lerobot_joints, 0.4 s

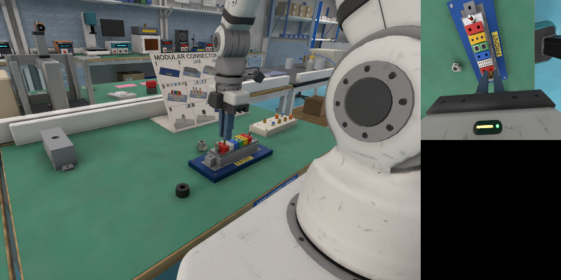R joints 20 24 132 0 24 79, 421 -134 103, 0 0 -100, -99 16 -1, 11. Torso joints 529. Base. Camera 26 275 346, 67 -61 -42, -66 -75 4
{"j1.pos": 20.3, "j2.pos": 24.1, "j3.pos": 131.8, "j4.pos": -0.3, "j5.pos": 23.8, "j6.pos": 79.1, "grip.pos": 10, "t1.pos": 528.5, "forward.pos": 0.0, "left.pos": 0.0, "turn_left.pos": 0.0}

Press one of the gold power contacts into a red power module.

{"j1.pos": 20.3, "j2.pos": 25.1, "j3.pos": 131.8, "j4.pos": -0.3, "j5.pos": 22.8, "j6.pos": 79.1, "grip.pos": 0, "t1.pos": 528.6, "forward.pos": -0.1, "left.pos": 0.0, "turn_left.pos": 0.0}
